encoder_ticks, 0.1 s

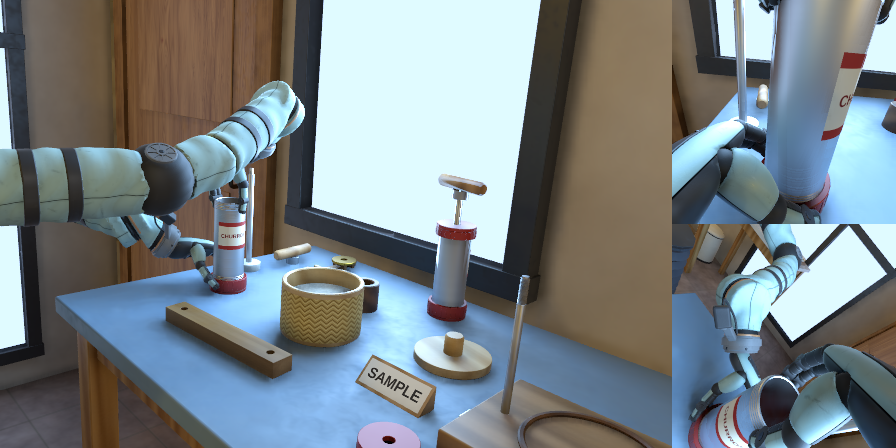R joints 93 37 -41 47 143 -119 -26, 626 -118 162, 0 0 -100, -17 99 0, 49, tips 13 6 105, 18 68 105, 3 68 106. L joints 80 24 -71 83 35 -62 150, 626 -115 19, 26 -72 -64, -94 -34 0, 62, tips 13 -3 105, 18 -77 106, 3 -78 105. Torso joints 181. Base. Camera 58 -967 387, 68 69 -24, 72 -69 7
3109,2464,1583,2586,3670,691,1753,49,13,6,105,18,68,105,3,68,106,2964,2317,1235,2994,2441,1337,3752,62,13,-3,105,18,-77,106,3,-78,105,181,0,0,2048

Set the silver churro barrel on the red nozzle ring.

3109,2463,1580,2591,3665,693,1757,34,14,25,103,17,56,104,3,62,104,2964,2317,1235,2993,2441,1338,3752,47,14,-24,103,17,-63,106,4,-71,105,181,0,0,2048
